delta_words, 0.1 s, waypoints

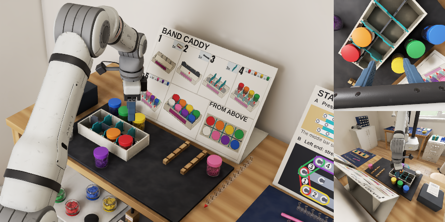R -65 855 1182, -1 100 -1, -12 1 99, 55. Camera 954, 3 58 81, 100 -5 0

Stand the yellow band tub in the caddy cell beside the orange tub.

R right 22 down 9 away 27 tipaway 0
